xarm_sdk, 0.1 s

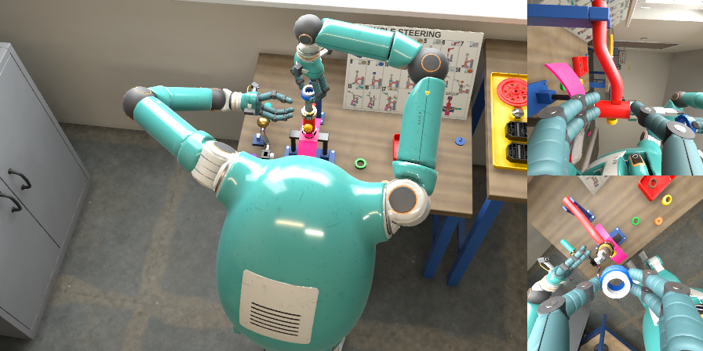R 401 82 399, 0 0 -100, -51 -86 0, 34, tips 0 -26 145, 12 25 146, -12 25 146. L 468 167 218, 13 -99 -2, -1 -2 100, 42, tips 0 30 146, 12 -29 147, -12 -29 147. Base. Camera -630 -194 1704, 48 21 -85, 29 -95 -7
right.set_servo_cartesian([401.0, 82.4, 398.6, -179.9, 0.0, -30.9])
right.set_gripper_position(231)
right.move_thumb(0.0, -26.4, 144.8)
right.move_index(11.5, 25.3, 146.0)
right.move_middle(-11.5, 24.8, 146.2)
left.set_servo_cartesian([468.2, 166.6, 218.2, 90.9, -0.5, 7.6])
left.set_gripper_position(283)
left.move_thumb(0.0, 30.2, 145.7)
left.move_index(11.5, -29.1, 146.8)
left.move_middle(-11.5, -28.6, 146.7)
base.move(0.0, 0.0, 0.0)

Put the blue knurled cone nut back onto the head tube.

right.set_servo_cartesian([406.6, 83.7, 398.1, -179.9, 0.0, -31.0])
right.set_gripper_position(131)
right.move_thumb(0.0, -13.7, 141.0)
right.move_index(11.5, 15.5, 143.5)
right.move_middle(-11.5, 14.3, 143.6)
left.set_servo_cartesian([468.1, 166.5, 218.1, 90.9, -0.5, 7.6])
left.set_gripper_position(284)
left.move_thumb(0.0, 29.9, 145.7)
left.move_index(11.5, -28.4, 147.0)
left.move_middle(-11.5, -29.3, 146.5)
